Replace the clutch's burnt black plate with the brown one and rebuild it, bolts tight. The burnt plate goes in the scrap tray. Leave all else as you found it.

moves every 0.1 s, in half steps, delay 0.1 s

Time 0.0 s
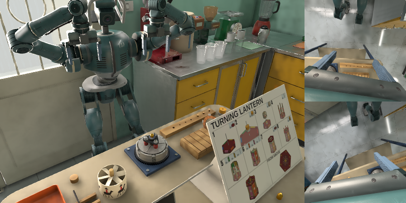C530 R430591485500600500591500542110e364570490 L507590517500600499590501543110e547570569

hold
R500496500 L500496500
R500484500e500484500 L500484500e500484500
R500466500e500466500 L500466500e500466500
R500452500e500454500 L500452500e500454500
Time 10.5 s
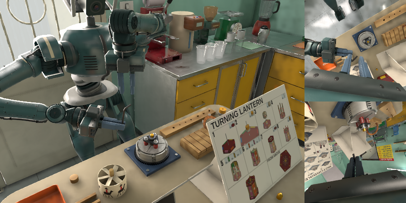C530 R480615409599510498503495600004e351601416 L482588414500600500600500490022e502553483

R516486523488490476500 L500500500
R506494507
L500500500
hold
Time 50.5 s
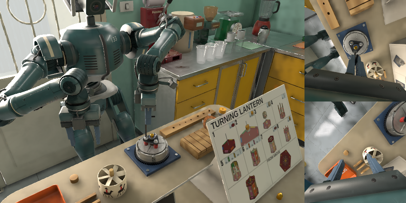C530 R448626395500600500599500511067e380601407 L498621420500600499524499403004e521555491

L498500507502396500500e484474504
L499492504502442500500
L500484500500498500500
L505484495500558500500
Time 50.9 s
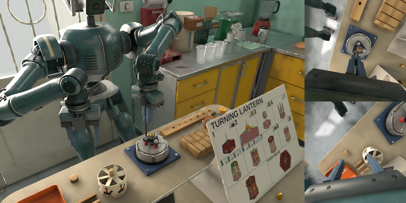C530 R448626395500600500599500511067e380601407 L498620422500600500572500430004e519551492

L508492490500600500500
L509498485500616500500
L506500484500620500500
L504498484500620500500
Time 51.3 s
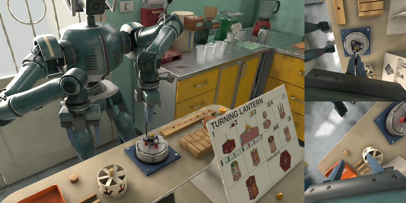C530 R448626395500600500599500511067e380601407 L500619419500600500510500400004e521556490

L505498486500620500500
L503500487500620502500
L501500487500620502500
L500500490500620500500
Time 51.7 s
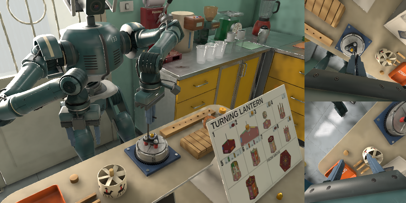C530 R448626395500600500599500511067e380601407 L500619416500600500429500429004e520561488

L500500494500620500500
L499500494500620500500
L499500496500622500500
L500502500500620502500
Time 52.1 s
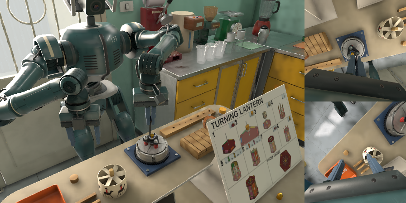C530 R448626395500600500599500511067e380601407 L500618415500600500400500509004e520564487

L500502502500620502500e504504501
L503502503500620500500
L503500503500620500500
L504502507500620502500
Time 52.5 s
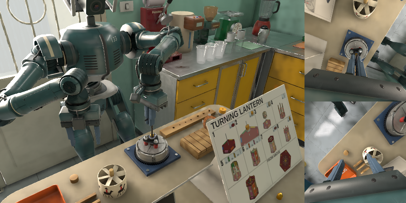C530 R448626395500600500599500511067e380601407 L501619415501600500444501583004e522566487

L506502507500620502500
L508502508500620500500
L510502508500620500500
L512502507502620500500
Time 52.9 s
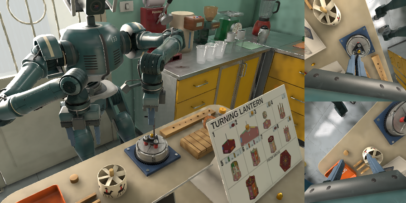C530 R448626395500600500599500511067e380601407 L502619417500600499528500596004e525568488

L514502505502612500500
L509502504500572500500
L502500501500528500500
L500500500
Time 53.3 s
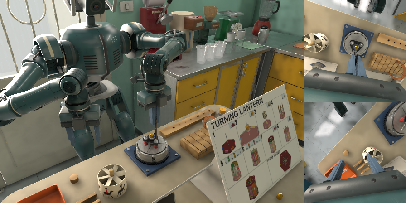C530 R448626395500600500599500511067e380601407 L504620418500600500580500560004e526570489

hold
L500500500
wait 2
L500504500
L498508500
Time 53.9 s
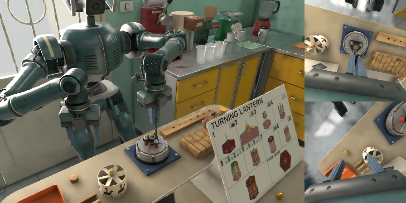C530 R448626395500600500599500511067e380601407 L504620418500600500580500559004e526570489

L498510500
L500508498
L500506500
L500504500
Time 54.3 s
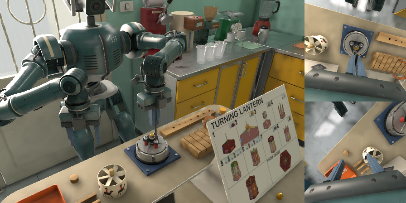C530 R448626395500600500599500511067e380601407 L504622418500600500580500560004e526571489

L500504500
L500506500500500502500
hold
hold
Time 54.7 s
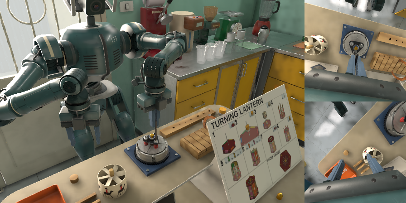C530 R448626395500600500599500511067e380601407 L504622418500600500580500560004e526571489

hold
L498500500500482500500
L498500499500464500500
L497500497500452500500
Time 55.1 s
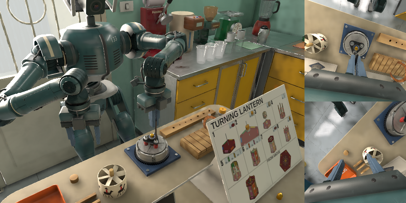C530 R448626395500600500599500511067e380601407 L504622418500600500572500569004e526571489

L497500497500444500500
L497500497500432500500
L499500496500420500500e493490498
L499500494500404500500
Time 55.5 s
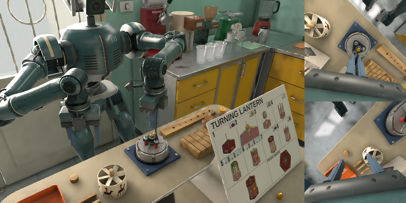C530 R448626395500600500599500511067e380601407 L503622417500600500533500595005e525570488

L500500494500390500500
L502500493502384500500
L504500493502382500500
L505500495501380498500
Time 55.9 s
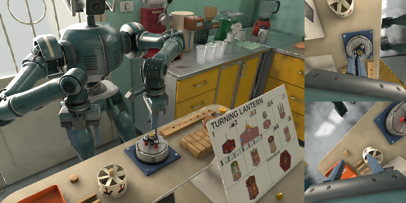C530 R448626395500600500599500511067e380601407 L504622415499600500453500588004e523569487

L507500496500380498500
L508500498500382500500
L510500498502382500500e491488498
L508502500502382500500
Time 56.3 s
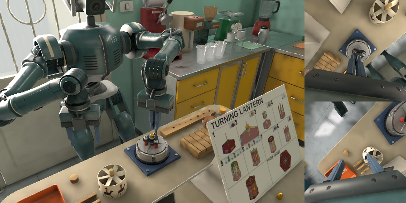C530 R448626395500600500599500511067e380601407 L505622414499600500402500520005e522567487

L509500502501382498500
L509500504500382500500
L508500506500382500500
L506500507502380500500
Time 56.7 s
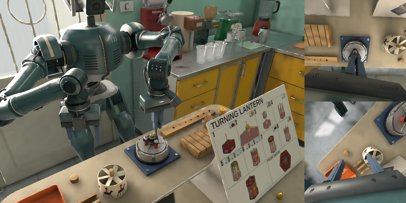C530 R448626395500600500599500511067e380601407 L507622414499600499421499438004e522565488

L506500507502380500500
L504500509502382500500
L502500510500382498500
L500500510501382498500e496476507
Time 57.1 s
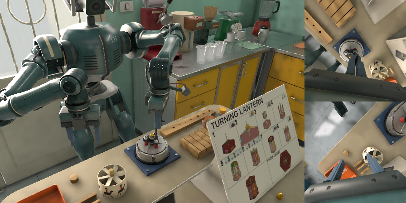C530 R448626395500600500599500511067e380601407 L507622416500600499496499400004e523562489

L499502511502382500500
L498502509502382500500
L496500507502390500500
L497494505
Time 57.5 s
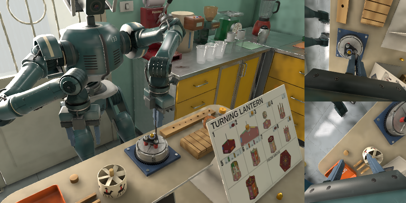C530 R448626395500600500599500511067e380601407 L507622418500600499572500431004e522557490

L500488502502498500500
L503486497500556500500
L505492495500598500500
L504500493500616500500
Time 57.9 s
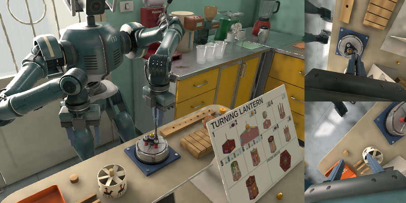C530 R448626395500600500599500511067e380601407 L507620417500600500548500412004e522558490

L502500491500618502500
L500500490500620502500
L498500490500620500500
L496500493500620500500
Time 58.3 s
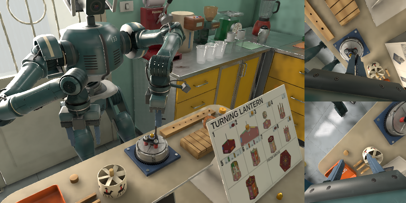C530 R448626395500600500599500511067e380601407 L508620415500600500463500407004e522563488

L494500493500620500500
L492500494498620500500
L492500494498620500500
L491500498500620500500
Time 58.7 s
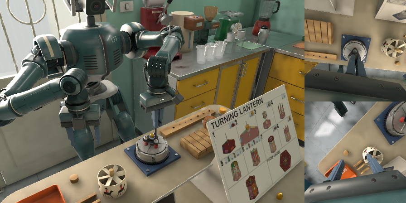C530 R448626395500600500599500511067e380601407 L506620414500600500405500469004e522565487

L490500500500618500500e499506496
L490500500500620502500e498502499
L492500502500620502500
L493500504500620500500
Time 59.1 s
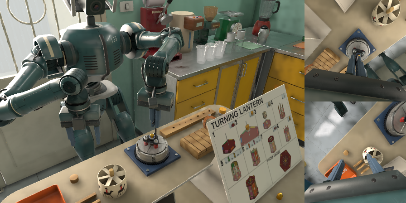C530 R448626395500600500599500511067e380601407 L504620414500600500415500553004e521566487

L495500505500620500500
L496500507500620500500
L496500509500620500500
L500500510500618500500
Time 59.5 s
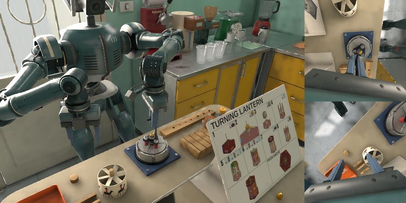C530 R448626395500600500599500511067e380601407 L503620416500600499486501599004e523568488

L502500510502618501500
L502500508502620501500
L504500507500620500500
L506500507500620500500
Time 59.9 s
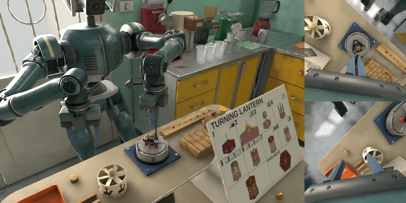C530 R448626395500600500599500511067e380601407 L504620418500600500567500574004e526570489

L507500504500612500500
L502502501500570500500
L500504502500526500500
L500504500
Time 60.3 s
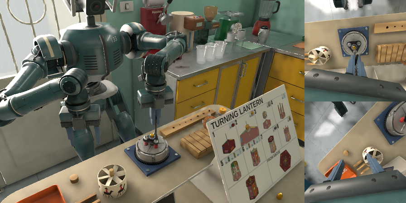C530 R448626395500600500599500511067e380601407 L505621418500600500596500530004e527571489

L500506500
L500508500
L500508500
hold
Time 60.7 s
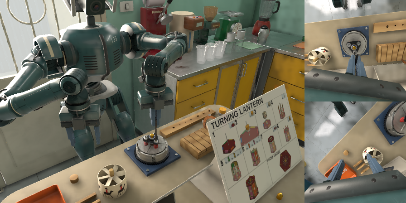C530 R448626395500600500599500511067e380601407 L505622418500600500596500530004e527572489

hold
hold
L496500499500452502500
L493500498500402502500e493486498
L493500496500380500500
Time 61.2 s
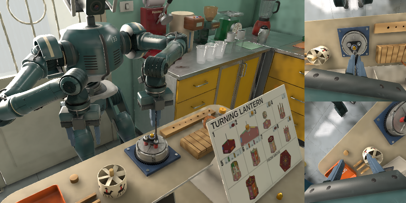C530 R448626395500600500599500511067e380601407 L504622418500600500586500551004e526571489

L495500495502378500500
L496500493500378500500
L498500492500380500500
L502500491500378500500
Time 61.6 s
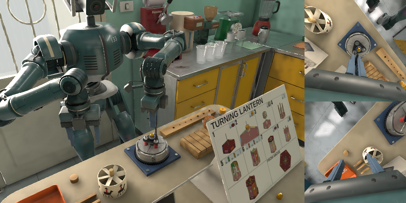C530 R448626395500600500599500511067e380601407 L503622416500600500515501599004e524569488

L504500493502378500500
L505500495502378500500
L507500496501378498500
L508500498501378498500
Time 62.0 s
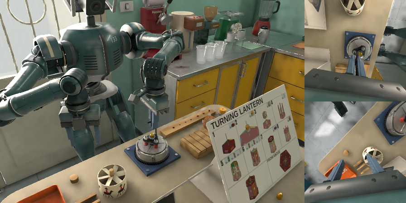C530 R448626395500600500599500511067e380601407 L504622415499600500433500574005e522568487

L508500498502378500500
L508500500500380500500
L509500502500380500500
L509500504502378500500e496484501
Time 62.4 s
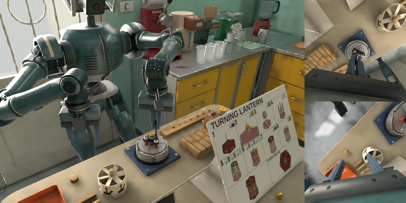C530 R448626395500600500599500511067e380601407 L506622414500600499400500495004e522567487

L508500506502378500500
L506500507501378498500
L506500509501378498500
L504500509502378500500
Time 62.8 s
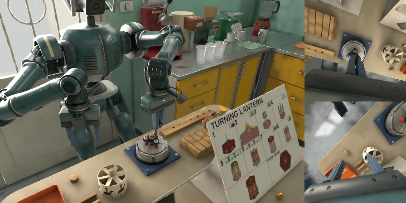C530 R448626395500600500599500511067e380601407 L507622415500600500442500419004e522563488

L504500509500380500500
L502500510500380500500
L500500510502378500500
L496500509502378500500
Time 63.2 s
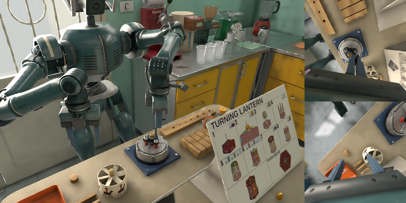C530 R448626395500600500599500511067e380601407 L507622417499600499526499403004e523560490

L496500509501388498500
L497494505502438500500
L500488502502498500500
L501486498502556500500
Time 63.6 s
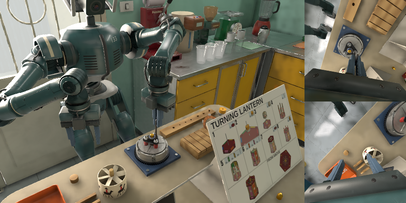C530 R448626395500600501599500511067e380601407 L507622418500600500576500435004e522558491

L503492495500598500500
L502500491500616502500
L504500491500618502500e498514492
L500502490500620500500
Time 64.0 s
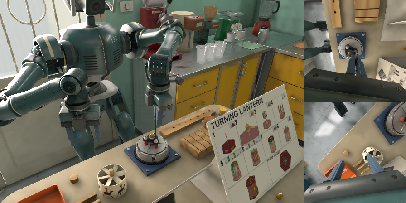C530 R448626395500600500599500511067e380601407 L508620417499600500517500401004e522561489

L498500490500620500500
L496500493500620500500
L496500493500620500500
L494500493498620500500
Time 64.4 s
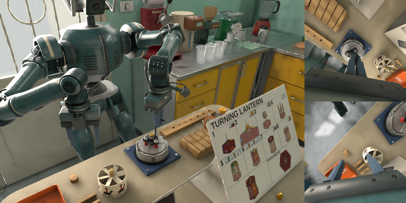C530 R448626395500600500599500511067e380601407 L507620415500600500435500424004e522564488

L493500496500618502500
L491500498500620502500
L489500499500620500500
L490500502500620500500
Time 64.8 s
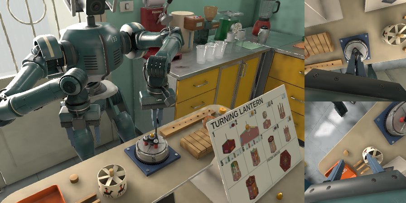C530 R448626395500600500599500511067e380601407 L506620414500600500400500502004e521566487

L491500504500620502500
L495500505500620502500
L495500505500620500500
L496500507500618500500e507502504
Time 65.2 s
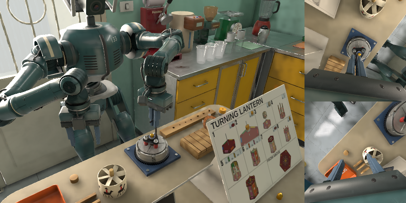C530 R448626395500600500599500511067e380601407 L504620415500600500437500578004e523568487

L496500507500618502500
L498500509500620502500
L500500508500620500500
L504500507500620500500
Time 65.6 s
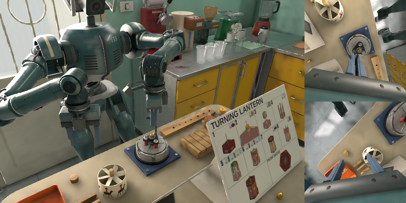C530 R448626395500600500599500511067e380601407 L503620417500600500520500598004e525569488

L504500507500618500500
L506500507500618502500
L506500507500612500500
L505502503500572500500
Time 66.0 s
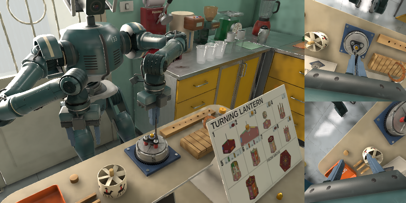C530 R448626395500600500599500511067e380601407 L504620418500600500587501549004e527571489

L502502500500528500500
L500504500
L500506500
L500508500
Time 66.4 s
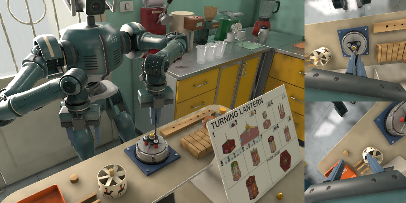C530 R448626395500600500599500511067e380601407 L505621418500600500596500528004e527572489

L500508500
hold
hold
L500498500
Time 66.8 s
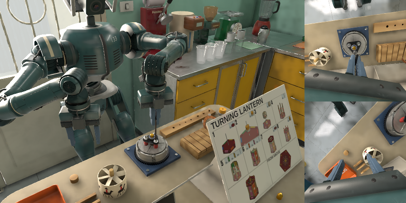C530 R448626395500600500599500511067e380601407 L505621418500600499596500528004e527572489

L500488500
L500488500
hold
hold
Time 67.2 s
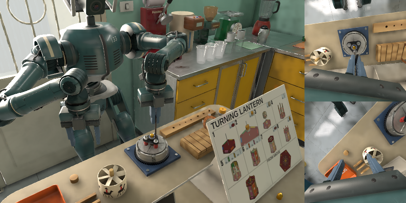C530 R448626395500600500599500511067e380601407 L505620418500600500596500529004e527571489

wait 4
L502502500
L501506498
L501508498
L500506500
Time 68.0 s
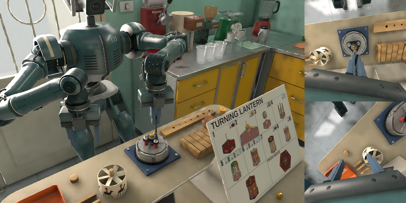C530 R448626395500600500599500511067e380601407 L505620418500600500596500529004e527571489

L500506500
L500506500
L500506500
L500506500
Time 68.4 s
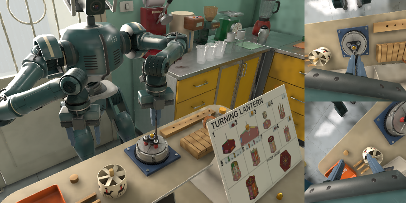C530 R448626395500600500599500511067e380601407 L505622418500600500596500529004e527572489

L500504500
hold
hold
L496500499502450500500e493490498
L493500496502400500500
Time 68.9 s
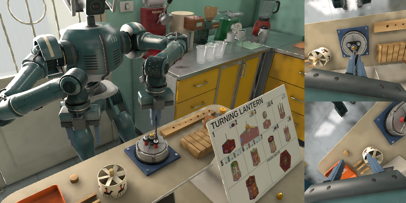C530 R448626395500600500599500511067e380601407 L505622418500600500591500541004e527571489

L492500494500380498500
L494500493500380498500
L498500492500378500500
L500500492500378500500
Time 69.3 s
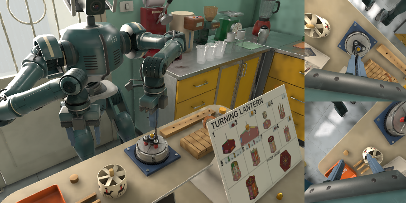C530 R448626395500600500599500511067e380601407 L503622417500600500526500597004e524570488

L502500491500378498500
L504500493500378498500
L507500494500378498500
L507500494501378498500e489488499
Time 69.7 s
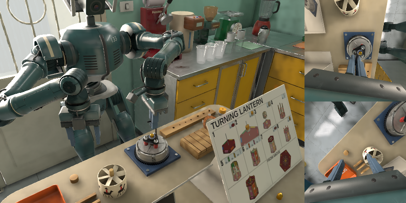C530 R448626395500600500599500511067e380601407 L504622415500600499441500581004e523569487

L507500496502378500500e491488498
L508500498500378498500e496490499
L508500500500380498500e498490500
L509500502502378500500
